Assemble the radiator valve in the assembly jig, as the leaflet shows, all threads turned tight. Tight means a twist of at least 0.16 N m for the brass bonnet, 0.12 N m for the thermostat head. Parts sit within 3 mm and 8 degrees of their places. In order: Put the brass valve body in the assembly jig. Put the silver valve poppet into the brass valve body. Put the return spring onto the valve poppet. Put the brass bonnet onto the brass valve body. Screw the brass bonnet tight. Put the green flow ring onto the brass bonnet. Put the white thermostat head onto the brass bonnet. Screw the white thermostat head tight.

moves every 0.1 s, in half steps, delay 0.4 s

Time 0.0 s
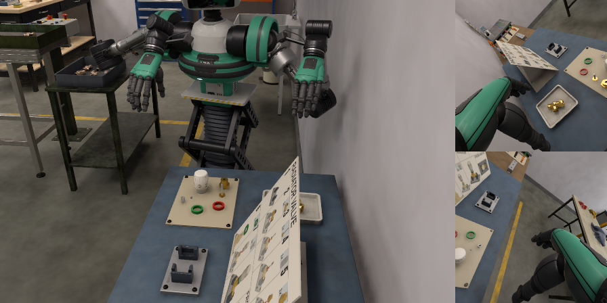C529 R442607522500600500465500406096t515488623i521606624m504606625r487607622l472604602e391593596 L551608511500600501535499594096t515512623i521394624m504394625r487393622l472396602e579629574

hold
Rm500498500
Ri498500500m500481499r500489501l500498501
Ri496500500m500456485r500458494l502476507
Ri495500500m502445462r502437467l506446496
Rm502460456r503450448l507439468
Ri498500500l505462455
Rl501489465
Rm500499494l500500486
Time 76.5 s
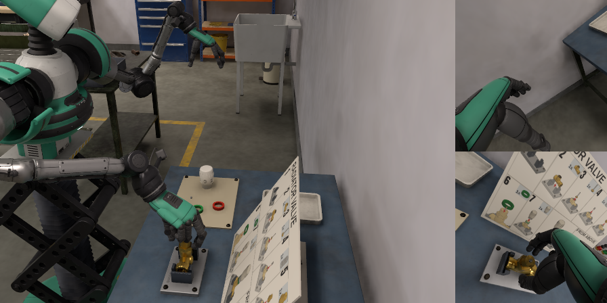C529 R473658426500600499596500472045t515517624i524576625m506577625r490540566l478540559e378586392 L478608613499600500401499511096t515512623i521394624m504394625r487393622l472396602e411629626

Rt500505500i500495500m500495500
Rt500504500i500495500m500495500
Rt500504500i500495500m500495500
Rt500504500i500495500m500495500
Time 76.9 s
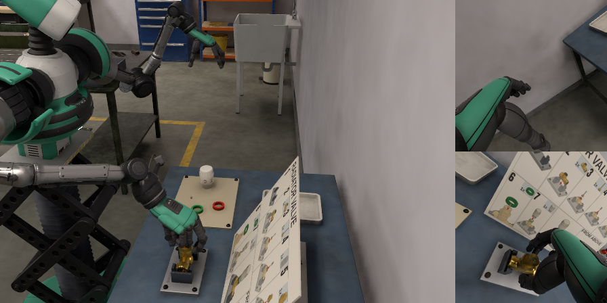C529 R473661425500600500596500473043t515518624i524575625m506576625r490540566l478540559e378587392 L478608613499600500401499511096t515512623i521394624m504394625r487393622l472396602e411629626

Rt500504500i500495500m500501500
Rt499500500i500495500
Rt500509498i499496499m500494498r500500499
Rt501517495i498493497m500490497r500500497l501500497
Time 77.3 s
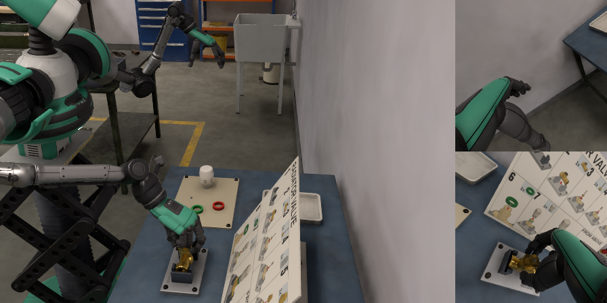C529 R473662425500600500596500473030t515523624i524568625m506569625r490540566l478540559e378587392 L478608613499600500401499511096t515512623i521394624m504394625r487393622l472396602e411629626

Rt501512497i499495498m500493498
Rt502514497i499494498m499494498r500500497
Rt502516496i499492498m499492498r500500497l501500498
Rt502517495m500492497l500500498
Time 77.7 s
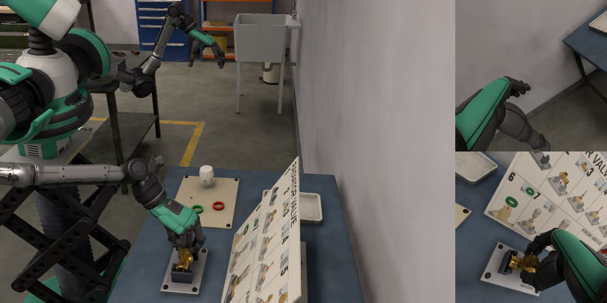C529 R473662425500600500596500473027t515525624i524566626m506568625r490540565l478540559e378587392 L478608613499600500401499511096t515512623i521394624m504394625r487393622l472396602e411629626

Rt502517495i499490497m500491497r500500497l500500498
Rr500501497l500500498
Rl500501498
R500498500
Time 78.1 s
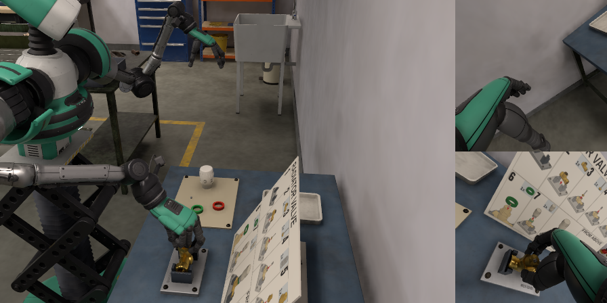C529 R473662425500600500596500473025t515527624i524566625m506567625r490540561l479540556e378587392 L478608613499600500401499511096t515512623i521394624m504394625r487393622l472396602e411629626

Rr500501498l500501498
hold
hold
R500498500500522500500r500501499l500501499
R501498501500548500500
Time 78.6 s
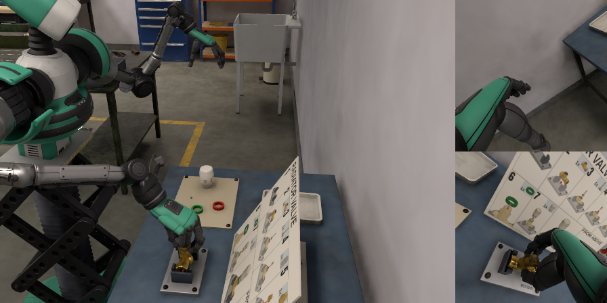C529 R473662425500600500596500473024t515527624i524566625m506567625r490541558l478541552e378587392 L478608613499600500401499511096t515512623i521394624m504394625r487393622l472396602e411629626

R500500503500574500500t503518495i498489497m500491497r499502499
R501502501500594500500t503521494i498488497m500490497
R501502501499602501500t504523493i497487496m500489496
R501502501499604501500t504524492i497486496m500488496e598492546
R501502501499606501500
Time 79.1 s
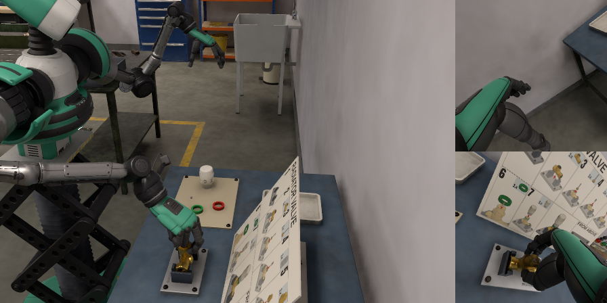C529 R473662425500600500590500457024t515527624i525566625m506567625r490542556l478542551e382587392 L478608613499600500401499511096t515512623i521394624m504394625r487393622l472396602e411629626

R500502500499606501500t504524492
R499502501499606501500
R499502501499606501500
R500502500501606501500e549506545
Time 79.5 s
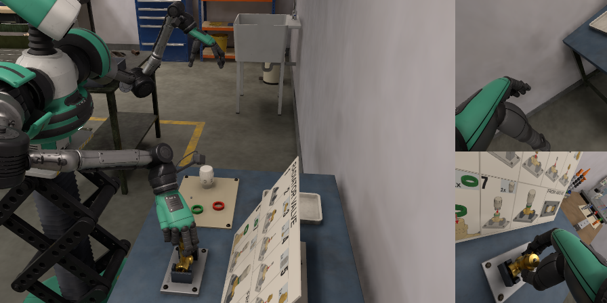C529 R473662425501600501538500408024t515527624i524565625m506566625r490543556l478542551e400585399 L478608613499600500401499511096t515512623i521394624m504394625r487393622l472396602e411629626

R500502500501604501500e540494542
R500502500500604500500e536498537
R500502500500606500500
R499502499501606501500
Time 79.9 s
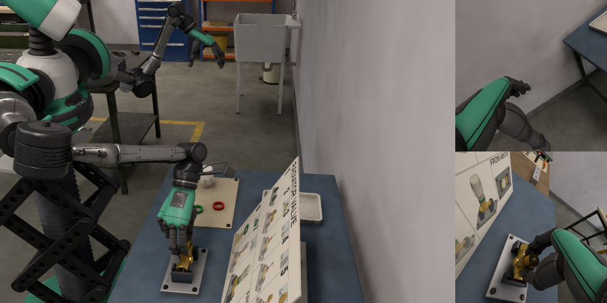C529 R473662426501600500461500408024t515527624i524566626m506566625r490543556l478542551e414588409 L478608613499600500401499511096t515512623i521394624m504394625r487393622l472396602e411629626

R499502499501604501500
R499502499500604500500
R499502499501604499500
R499502499501604499500
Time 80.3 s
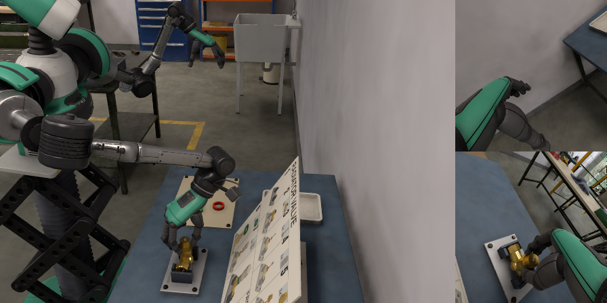C529 R473662426501600499407500463024t516527624i524566626m506566625r490543556l478542551e421588416 L478608613499600500401499511096t515512623i521394624m504394625r487393622l472396602e411629626

R497502500501602499500e453500454
R497502500501588499500
R497502500501574499500
R497502500500566500500
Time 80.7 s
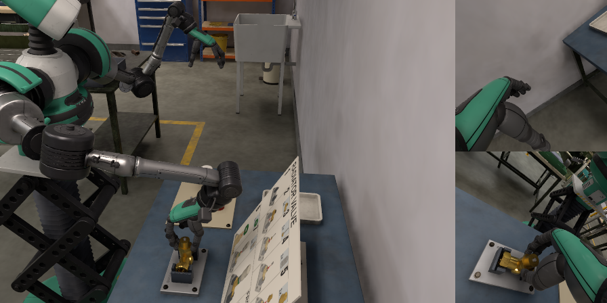C529 R473662425500600500408500540024t516527624i524566626m506566625r490543556l478542551e419593415 L478608613499600500401499511096t515512623i521394624m504394625r487393622l472396602e411629626

R497502500501564499500
R499502501501564499500
R499502501501566499500
R499502501500566497500
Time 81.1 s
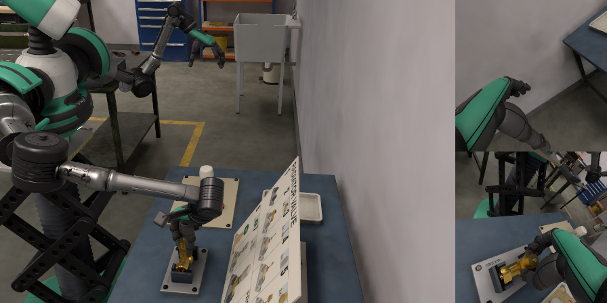C529 R473662425500600500453500588024t516527624i524565626m506565625r490543556l478542551e409593406 L478608613499600500401499511096t515512623i521394624m504394625r487393622l472396602e410629626

R499502501500564497500
R499502501500566500500t511525492i498489496
R500500500500562500500
R501500501500538497500t516525492m499488495
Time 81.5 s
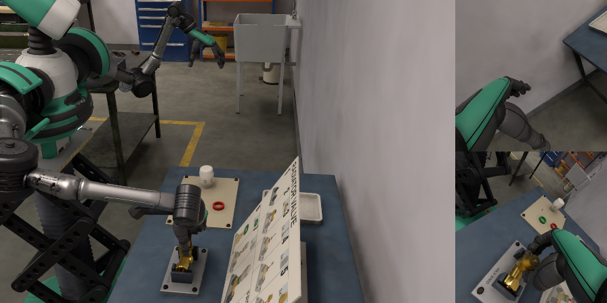C529 R473662425499600500500500600023t511526624i524564625m507566625r490543556l478542551e398592398 L478608613499600500401499511096t515512623i521394624m504394625r487393622l472396602e410629626

R501500501500514497500
R501500501t519526492
hold
R501500501499498499500t520526491
